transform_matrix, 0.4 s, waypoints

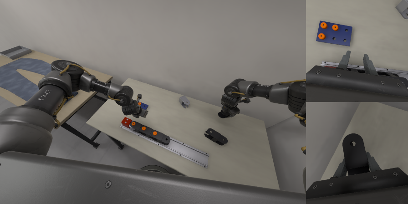R 585 -492 116, 17 -48 -86, -94 -34 1, 52. L 509 126 116, 44 -17 -88, -37 -93 0, 39. Base. Camera 125 9 744, 61 7 -79, 12 -99 0
right matrix: 0.294 -0.941 0.168 0.585 -0.807 -0.338 -0.483 -0.492 0.512 0.006 -0.859 0.116; gripper: 0.052
left matrix: 0.817 -0.372 0.440 0.509 -0.328 -0.928 -0.174 0.126 0.473 -0.003 -0.881 0.116; gripper: 0.039
base: 0.000 0.000 0.000

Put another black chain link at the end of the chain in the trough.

right matrix: 0.589 -0.732 0.342 0.589 -0.628 -0.681 -0.375 -0.414 0.508 0.006 -0.861 0.113; gripper: 0.039
left matrix: 0.834 -0.311 0.456 0.609 -0.275 -0.950 -0.146 0.194 0.479 -0.004 -0.878 0.096
